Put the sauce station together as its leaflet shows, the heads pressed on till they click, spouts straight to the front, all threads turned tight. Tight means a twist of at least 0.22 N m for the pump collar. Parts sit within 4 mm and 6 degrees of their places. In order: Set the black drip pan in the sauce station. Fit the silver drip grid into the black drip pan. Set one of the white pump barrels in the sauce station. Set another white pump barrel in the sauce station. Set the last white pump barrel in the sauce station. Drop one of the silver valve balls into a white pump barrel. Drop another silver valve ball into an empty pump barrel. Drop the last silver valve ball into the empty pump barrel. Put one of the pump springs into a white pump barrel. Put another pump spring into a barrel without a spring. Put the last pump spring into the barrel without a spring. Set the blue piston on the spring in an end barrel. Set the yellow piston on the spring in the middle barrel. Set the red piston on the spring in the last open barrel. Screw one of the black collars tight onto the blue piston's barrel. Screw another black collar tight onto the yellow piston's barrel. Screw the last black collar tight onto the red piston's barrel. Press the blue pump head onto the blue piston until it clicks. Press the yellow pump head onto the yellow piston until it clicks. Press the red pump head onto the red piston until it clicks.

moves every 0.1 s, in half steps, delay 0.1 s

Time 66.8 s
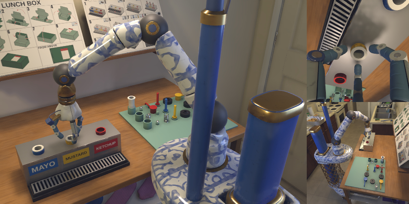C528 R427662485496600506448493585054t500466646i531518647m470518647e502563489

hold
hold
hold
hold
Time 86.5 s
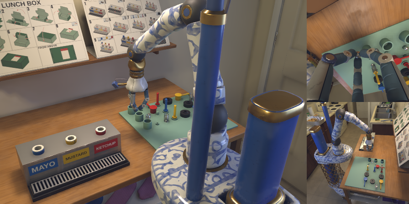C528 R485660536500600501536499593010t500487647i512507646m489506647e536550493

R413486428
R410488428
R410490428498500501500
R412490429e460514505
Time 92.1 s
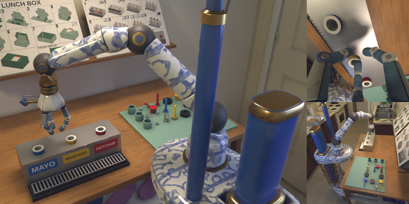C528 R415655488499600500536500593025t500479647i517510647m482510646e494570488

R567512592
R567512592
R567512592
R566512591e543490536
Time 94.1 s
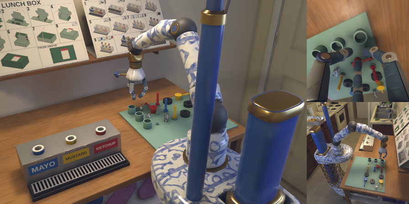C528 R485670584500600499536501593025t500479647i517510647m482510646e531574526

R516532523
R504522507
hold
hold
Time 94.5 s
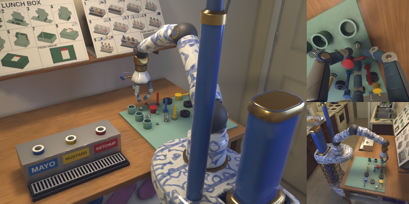C528 R490677590500600499536500593025t500479647i517510647m482510646e532579530

R500498500
hold
R500504500500502500500i501501500
R500510500500504500500
R502522499500510500500
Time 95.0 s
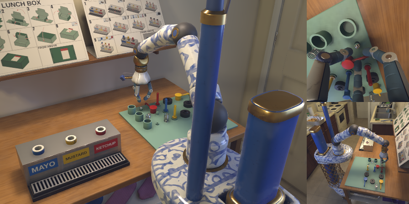C528 R490677590500600500536500593025t500479647i518510647m482510646e532579530

R503534498500518500500
R503540498500520500500
R502540499500512500500
R502532499
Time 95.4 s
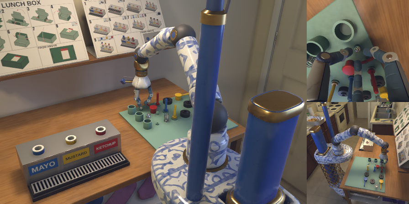C528 R490684590500600500546500589026t500479647i518511647m482510646e531581532

R503524501
R501514502
R500506500
Re508502504
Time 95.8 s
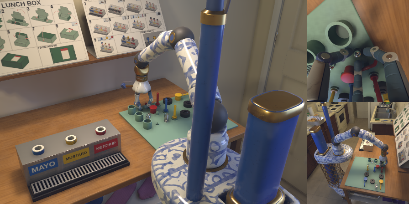C528 R491689590500600500547500588026t500479647i518511647m482510646e530584533

hold
hold
hold
Rt500505500i495497500m504498500
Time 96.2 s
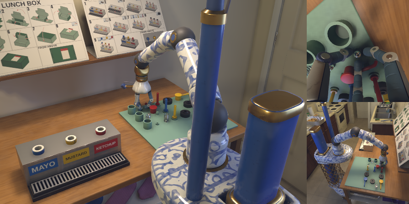C528 R491689590500600500547500588026t500479647i518511647m482510646e531584534

hold
Rt500506500i495497500m504497500
Rt500506500i495497500m504497500
Rt500500499i495497500m504497500
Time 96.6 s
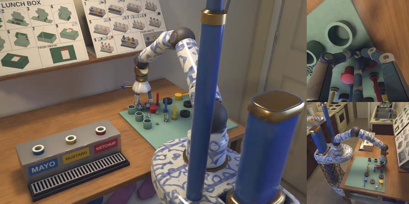C528 R490689590500600500547500588015t500485647i513508647m486508647e531584534

Rt500499499i499499499m504498500
Rm505498500
Rt500505498i494497497m503499498
Rt500509497i490494496m506497496
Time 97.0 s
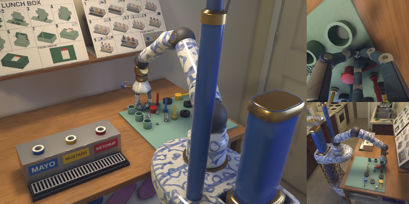C528 R491689590500600500547500588013t500484647i513507647m489506647e531584534

Ri490494495m506496495
R500494500m507496496
R501484502
R498466497
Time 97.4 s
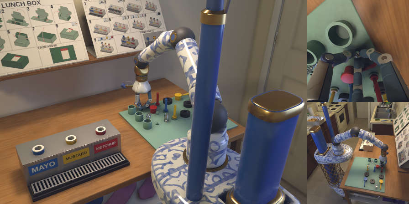C528 R491688590500600500547500588010t500486647i511507647m489506646e531584534

R493448486
R481436465
R465436441
R454444425
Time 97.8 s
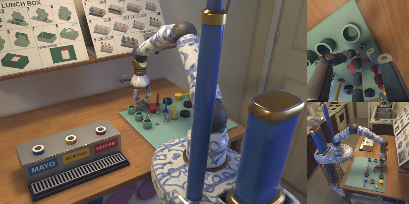C528 R488677585500600500547500588010t500486647i511507647m489506646e531577529

R450458415t500508497i491493495m508495496
R447468410t500509496i490492494m509495495
R446474409t500508497i491493495m508495496
R446476409t500508496i490492494m509495495
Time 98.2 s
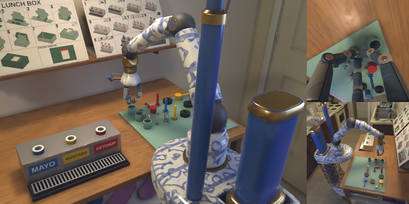C528 R477669567500600501547500588010t500486647i511507647m489506646e528567518

R445478407i491493495m508495495e485476460
R445478407t500507497i492493496m507496496
R445478407
R445478407
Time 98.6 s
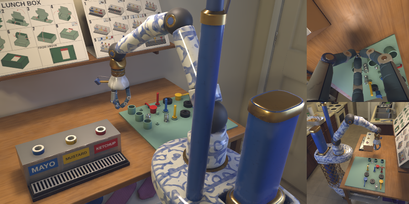C528 R465664548500600501548500588010t500486647i511507647m490506646e524561509

R445478407
R446480409
R446480409
R446478409
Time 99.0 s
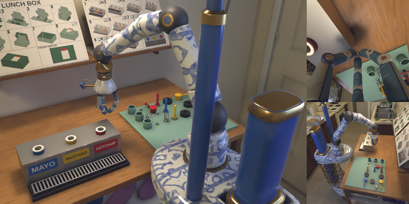C528 R453660529500600500548500588010t500486647i511507647m490506646e519558501

R446478409
R446478409e477502477
R446478409
R446478409
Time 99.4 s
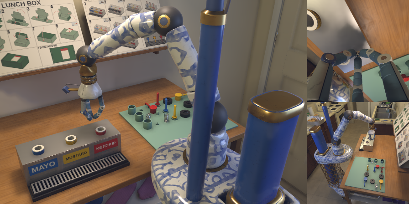C528 R441655509500600500548500588010t500486647i511507647m490506646e514557494

R446480409
R450484415
R458492430
R468502449i492493495m506496497
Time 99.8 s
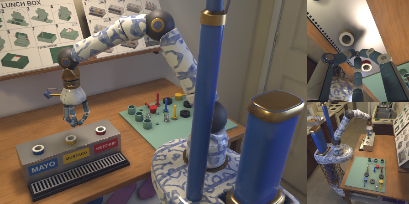C528 R430652491500600500548500588010t500486647i511507647m490506646e507559488

R484512472
R495512489
R498506497
hold
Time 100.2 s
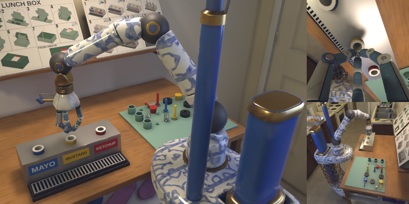C528 R427654485500600500548500588010t500486647i511507647m490506646e503561486

hold
hold
hold
R503506501
R503514501
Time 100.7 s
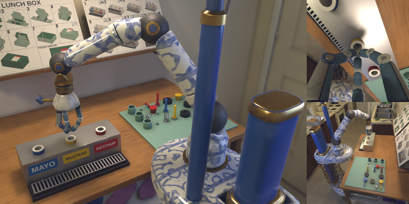C528 R427654485500600500548500588010t500486647i511507647m490506646e503561486

R503524501
R503530501
R503526501
R500518500
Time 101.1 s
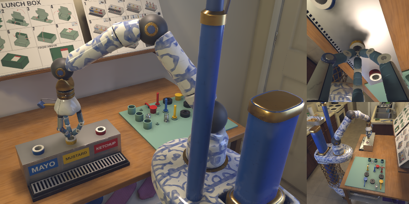C528 R427659485500600500547500588010t500486647i511507647m490506646e502562486

R500510500
hold
hold
hold
Rt500504498i496496497m503498498
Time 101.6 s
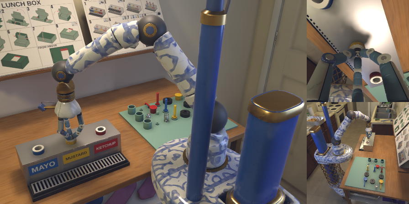C528 R427661485500600500548500588010t500486647i511507647m490506646e501563487

Rt500501500i499500500m501500500
Rt500499500i501500500m499500500
Rt500498500i501501500m498501500
Rt500498500i502501500
Rt500497500i504502500m497502500
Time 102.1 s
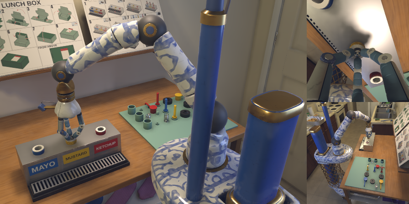C528 R427661485500600500548500588014t500484647i513508648m488506646e501563487

Rt500496499i505503499m495503500
Ri504502499m495503500
hold
hold
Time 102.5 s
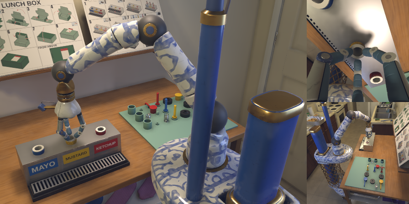C528 R427661485500600500548500588023t500480646i517510647m483509646e501563487

hold
hold
R500494500
R500484500
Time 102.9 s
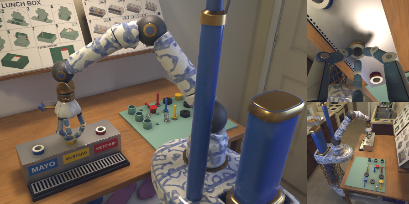C528 R427661485500600500548500588025t500479646i518510647m482510646e501563487

R502474503
R504464507
R516468520
R531480539e532482515
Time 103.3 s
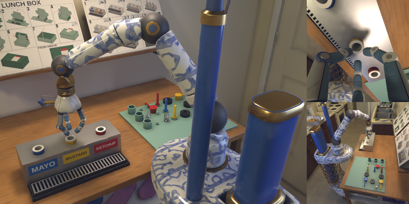C528 R428655486499600500548500588025t500479646i518510647m482510646e503561486

R548496557e539482522
R558506572497498499500
R566510581
R569510584497498499500
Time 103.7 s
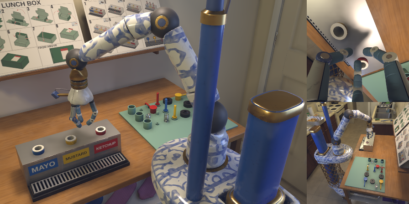C528 R439655499499600499547501588025t500479646i518510647m482510646e511558490

R567512582497498499500
R566512584497496499500
R566512584496496498500
R569510584
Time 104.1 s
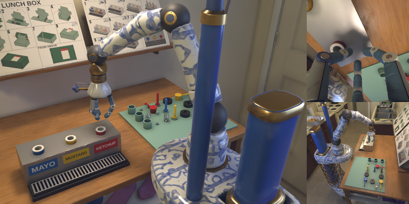C528 R453657517499600497545503589025t500479646i518510647m482510646e520555494

R569512584497498499500
R567512582497498499500e532504534
R566512584497498499500
R566512584497496499500
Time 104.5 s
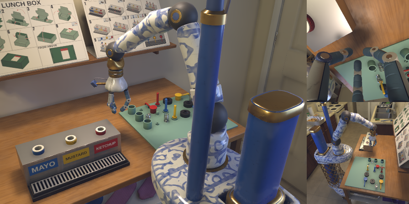C528 R468660534500600494544506590025t500479646i518510647m482510646e527555500

R567512582
R567512582497498499500
R567516585497498499500
R566520584497498499500
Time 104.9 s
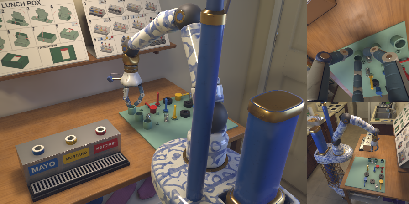C528 R482662552500600491542508591025t500479646i518510647m482510646e532557508

R564526580499498498500
R564532577499498498500
R555542567499498498500e521538549
R542550551500498500500
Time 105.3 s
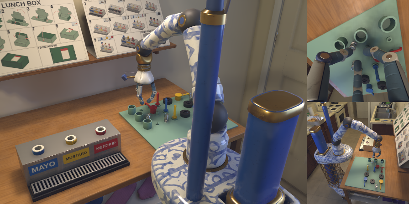C528 R496668568501599489540510591025t500479646i518510647m482510646e536563517

R526548531
R511536512
R501520502
hold
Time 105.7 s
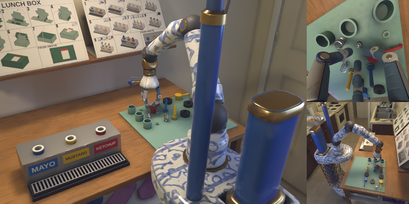C528 R500677574501599489540510591025t500479646i518510647m482510646e539570525

R500500500
R500500500
hold
R500504500500502500500t500501500i498499499m502499500
R502512499501506502500t500506498i492495496m508496497
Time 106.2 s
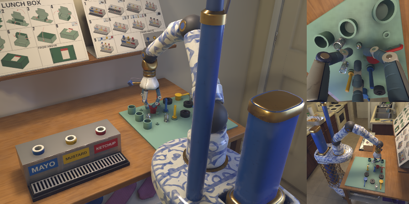C528 R500678574501599489540509591025t500479646i518510647m482510646e538570525

R502522499501508504500t500502499i497498499m502499499
R503530498502512506500t500506498i492496497m507496497
R502534499502510506500t500498502i503502502m497502502
R501532497t500497502
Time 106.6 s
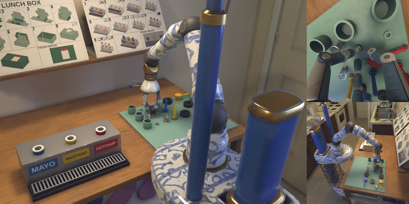C528 R501683574497599490546510588012t500485645i511507644m488507644e539571526

R500526500
R500522500
R500516500
hold
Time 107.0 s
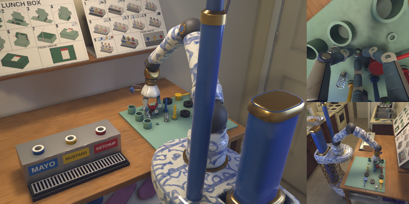C528 R501689574496599490546510588021t500481647i516509646m484509647e539574528

Ri501500500
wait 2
Rt500506500i496498500m504497500
hold
Rt500506500i496498500m505497500
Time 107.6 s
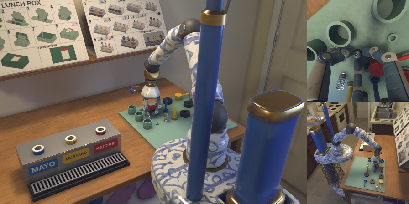C528 R501689574496599491546510588020t500482647i516509646m485509647e538574528

Rt500501500i496498500m505498500
Rt500500499i496498500m501500499
Rt500504498i499499499m503499498
Rt500508497i495497497m507496496
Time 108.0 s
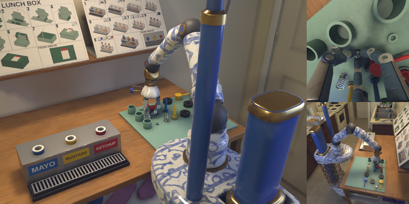C528 R501689574496599491546510588013t500485647i512507647m488507647e538574528

Rt500509497i493496496m509495496
R500494500i492496496
R501484502
R499468498m508494496
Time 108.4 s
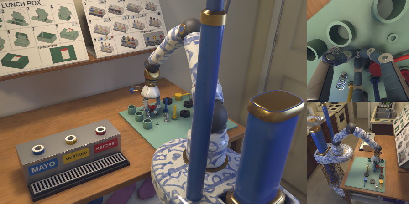C528 R501689574496599491546510588010t500487647i512507647m489507647e538574528

R497454495i493495496
R487448477
R472452454
R454458432502500499500
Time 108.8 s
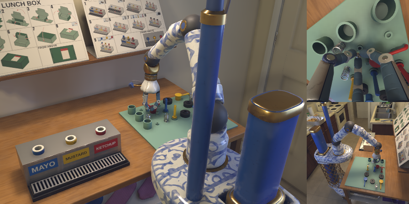C528 R500680572496599491546510588010t500487647i512507647m489507647e539569524

R446462416e483458449
R441462409503500498500e483460446
R443464411i491495495m509493495e481464443
R441464409503500498500t500508496m509493494e478468442
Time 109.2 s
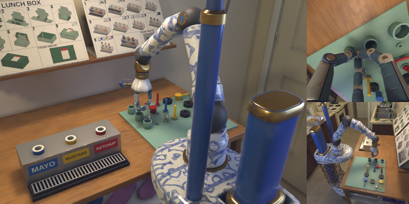C528 R489672556497600493546508588010t500487647i512507647m489507647e535560513

R441464409t500509496i490494494m510492494
R441462409502500499500
R441464409503500498500m510493494
R440464408503500498500t500509495i490494494m511493493
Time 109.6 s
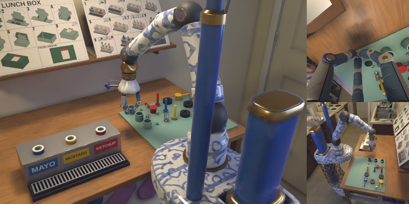C528 R476664537498600496546505588010t500487647i511507646m489506647e531554501

R441464409502500499500
R443464411502500499500
R443464411503500498500
R446470416
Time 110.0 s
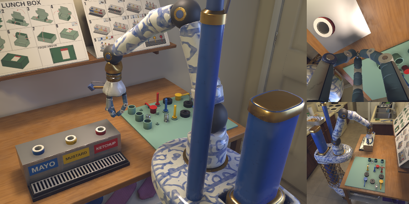C528 R464656518499600499547502588010t500487647i511507646m489506646e527551491

R454480427t500507497i493496496m507494496
R467492450
R481506472
R492512488t500507497
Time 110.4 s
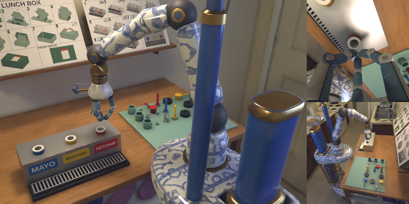C528 R454652503500600500547500589010t500487647i512507646m489506647e523550486

hold
hold
hold
hold
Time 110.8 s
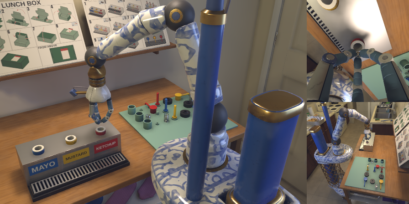C528 R453654501500600500547500589010t500487647i511507646m489506647e522551487

R500506500
R500514500
R500524500
R502528499
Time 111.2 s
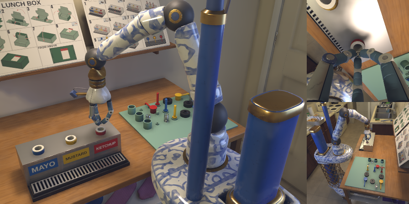C528 R453656501500600500546500589010t500487647i511507646m489506647e522551487

R502526499
R500518500e495506511
R500510500e498504508
Re501502504
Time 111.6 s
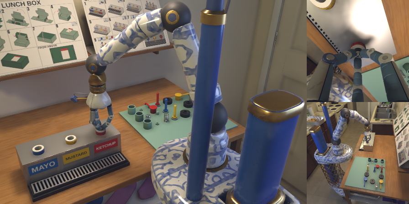C528 R453661501500600500546500589010t500487647i511507646m489506647e520553489

hold
R500498500
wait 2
Rt500504498i497497498m504497498
Rt500501500i499500500m501500500
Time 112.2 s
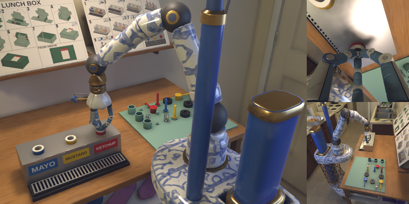C528 R453661501500600500547500589010t500487647i511507646m489506647e520553489

Rt500499500i501501500m499500500
Rt500498500i501501500m499501500
Rt500498499i502501499m498501499
Rt500495500i504502500m496502500
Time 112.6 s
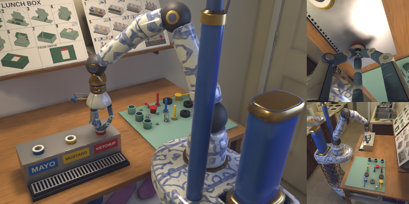C528 R453661501500600500547500589013t500485647i513508646m488507647e520553489

Rt500491500i509505501m491505500
Rt500491500m491505500
Ri506503500
hold
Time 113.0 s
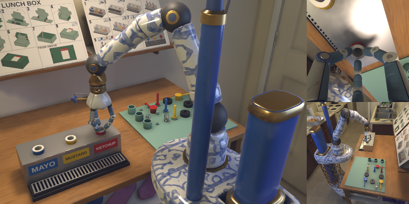C528 R453661501500600500547500589030t500477647i520512647m481511647e520553489

hold
hold
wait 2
R500494500
R500482500
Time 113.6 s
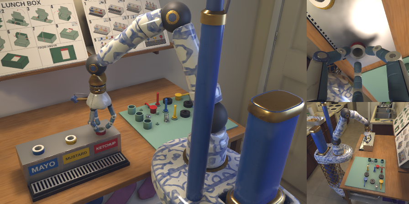C528 R453661501500600500547500589036t500474647i522513646m477513647e520553489

R504472502
R510464508
R524470522500502500500
R542488541
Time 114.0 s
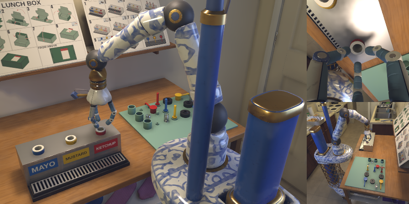C528 R454655502500600500546500589036t500474647i523513646m477513647e522551487

R562504560500504500500
R577514571502508499500
R583518577502510499500
R584518578500512500500
